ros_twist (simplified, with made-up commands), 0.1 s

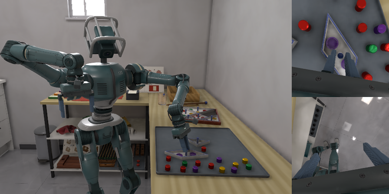R 383 -291 291, 0 0 -100, 0 -100 0, 110. L 559 191 46, 33 11 -94, 30 -95 0, 22. Base. Camera 1216 -552 583, -78 57 -26, 59 81 1

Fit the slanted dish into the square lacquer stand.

right_twist: {linear: {x: 0.000, y: 0.000, z: 0.000}, angular: {x: 0.00, y: 0.00, z: 0.00}}
right_gripper: {position: 0.110}
left_twist: {linear: {x: 0.000, y: 0.000, z: 0.000}, angular: {x: 0.00, y: 0.00, z: 0.00}}
left_gripper: {position: 0.022}
cmd_vel: {linear: {x: 0.000, y: 0.000}, angular: {z: 0.00}}
